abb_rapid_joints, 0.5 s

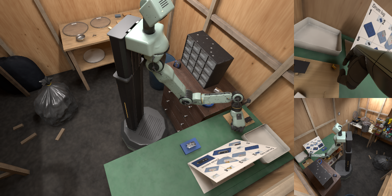R joints -13 33 82 -34 -96 68, 747 52 41, 11 6 -99, 48 -87 0, 6, tips 22 38 128, 24 73 130, 8 52 89, -13 48 79. Torso joints 558. Base. Camera 337 -665 1103, -24 51 -83, 90 43 1
MoveAbsJ [-13.5,33.5,81.8,-33.7,-95.9,67.6], vmax, fine, tool0;
g_MoveTo 6.0;
Set_thumb [22.4,37.6,127.8];
Set_index [23.9,73.0,130.0];
Set_middle [8.0,52.3,88.6];
Set_ring [-13.3,48.5,79.2];
Set_torso [557.9];
Set_base [0.0,0.0,0.0];

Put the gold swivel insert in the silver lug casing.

MoveAbsJ [-13.7,34.2,78.2,-33.4,-93.2,69.7], vmax, fine, tool0;
g_MoveTo 6.4;
Set_thumb [22.4,38.5,128.0];
Set_index [24.0,74.8,130.9];
Set_middle [7.9,52.1,88.8];
Set_ring [-13.3,48.1,79.2];
Set_base [0.1,0.0,0.0];
